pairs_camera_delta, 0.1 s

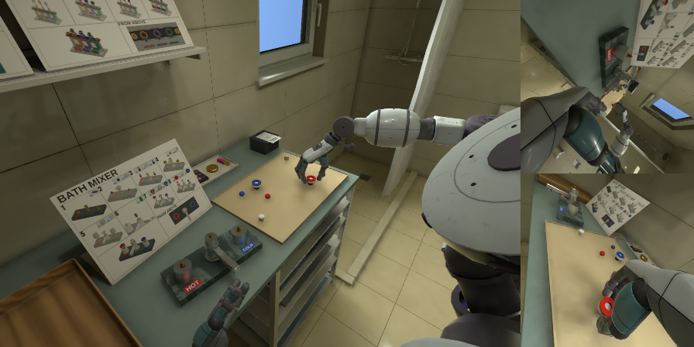R 222 17 1150, 2 83 56, -100 6 -6, 43, tips 21 26 153, 34 90 154, 9 89 154. L -52 254 575, 50 -82 27, 3 -29 -96, 119, tips 21 14 152, 30 -130 154, 6 -130 154. Base. Camera 1504, -1 -83 -56

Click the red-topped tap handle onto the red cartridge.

R: grip=-6 thumb thumb_x=+0 thumb_y=+2 thumb_z=+0 index index_x=+0 index_y=-4 index_z=+0 middle middle_x=+0 middle_y=-4 middle_z=+0 | L: position x=+0 y=+0 z=+0 thumb thumb_x=+0 thumb_y=+0 thumb_z=+0 | base forward=+0 left=+0 turn_left=+0.0
